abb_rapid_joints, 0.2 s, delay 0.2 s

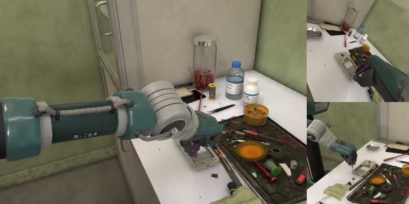R joints 92 69 -107 81 118 -35 -30, 609 -346 60, 7 13 -99, 88 46 12, 0, tips 15 41 124, 16 59 125, 7 45 62, -10 43 56, -22 42 51. Torso joints 583. Camera 398 -757 447, 26 83 -49, 94 -33 -8
MoveAbsJ [92.0,68.5,-107.1,81.2,118.4,-35.3,-30.0], vmax, fine, tool0;
g_MoveTo 0.0;
Set_thumb [15.3,40.7,124.1];
Set_index [15.9,59.0,125.2];
Set_middle [6.8,44.8,62.2];
Set_ring [-10.2,43.0,56.1];
Set_little [-21.7,41.9,51.1];
Set_torso [583.3];

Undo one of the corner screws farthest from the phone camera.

MoveAbsJ [103.6,69.2,-121.5,92.8,78.4,-27.9,27.8], vmax, fine, tool0;
g_MoveTo 0.4;
Set_thumb [16.3,51.7,120.1];
Set_index [17.9,47.9,121.2];
Set_middle [6.8,44.8,62.1];
Set_ring [-10.3,43.1,55.8];
Set_little [-21.2,41.9,51.4];
